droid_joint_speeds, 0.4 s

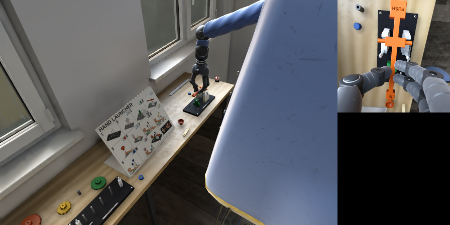R joints 61 73 -86 90 -64 -3 -77, 635 -639 888, 1 10 -100, -100 -3 -2, 3, tips 0 -16 176, 15 11 178, -15 10 178. Torso joints 910. Base. Camera 8 454 1701, 50 -61 -62, -81 -59 -8

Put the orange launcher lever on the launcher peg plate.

[-0.11, 0.06, 0.00, 0.06, 0.26, -0.03, -0.04, 1.00, 0.000, 0.000, 0.000, 0.000, 0.000, 0.000, 0.000, 0.000, 0.000, 0.000, 0.000, 0.000, 0.000]
